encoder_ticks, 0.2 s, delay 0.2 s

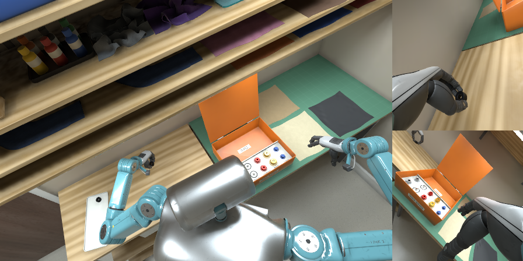R joints 90 77 -76 106 105 -63 -24, 471 -327 262, 0 0 -100, 63 78 0, 96, tips 15 -12 123, 21 106 124, 4 106 125. L joints -34 38 46 128 55 -69 1, 307 482 105, -1 0 -100, -100 -10 1, 20, tips 15 -29 124, 21 -64 125, 4 -64 125. Torso joints 306. Base. Camera -56 -77 1178, 48 29 -83, 29 -94 -16
3072,2920,1189,3253,3244,1326,1771,96,15,-12,123,21,106,124,4,106,125,1663,2483,2569,3499,2670,1266,2064,20,15,-29,124,21,-64,125,4,-64,125,306,0,0,2048

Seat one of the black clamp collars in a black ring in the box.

3072,2920,1189,3253,3245,1327,1770,96,15,-12,123,21,106,124,4,106,125,1786,2599,2394,3546,2662,1238,2130,5,16,-47,119,21,-53,122,4,-57,123,307,0,0,2048
